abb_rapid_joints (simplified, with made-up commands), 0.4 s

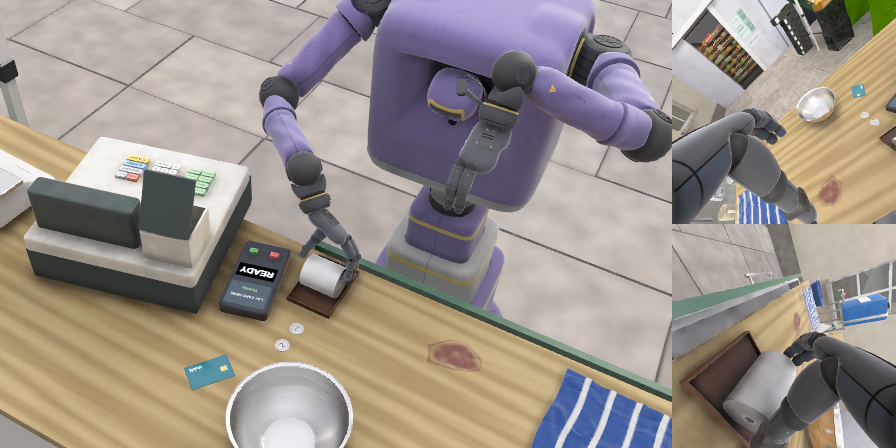R joints 50 29 -54 89 63 -53 -58, 560 -106 200, 49 -1 -87, 2 100 0, 83, tips 17 -15 102, 26 96 104, 7 96 104. L joints 102 29 -69 93 66 -97 58, 550 138 520, 0 0 -100, -100 0 0, 83, tips 17 11 104, 26 -92 107, 7 -92 107. Torso joints 425. Camera 1530 340 1380, -65 -29 -71, -45 89 5
T_ROB_R: MoveAbsJ [50.2,29.4,-53.8,88.6,63.2,-53.3,-57.5], v10, fine, tool0;
T_ROB_R: g_MoveTo 82.6;
T_ROB_R: Set_thumb [16.9,-14.8,102.5];
T_ROB_R: Set_index [26.3,96.0,104.3];
T_ROB_R: Set_middle [7.2,96.0,104.3];
T_ROB_L: MoveAbsJ [102.4,29.2,-69.4,92.7,66.2,-96.8,57.6], v10, fine, tool0;
T_ROB_L: g_MoveTo 82.6;
T_ROB_L: Set_thumb [16.8,10.8,104.2];
T_ROB_L: Set_index [26.3,-91.8,106.6];
T_ROB_L: Set_middle [7.2,-91.8,106.6];
Set_torso [425.1];

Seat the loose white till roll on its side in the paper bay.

T_ROB_R: MoveAbsJ [50.3,29.4,-53.8,88.5,63.2,-53.3,-57.6], v10, fine, tool0;
T_ROB_R: g_MoveTo 70.7;
T_ROB_R: Set_thumb [16.9,-1.9,105.5];
T_ROB_R: Set_index [26.3,84.0,106.3];
T_ROB_R: Set_middle [7.2,84.0,106.3];
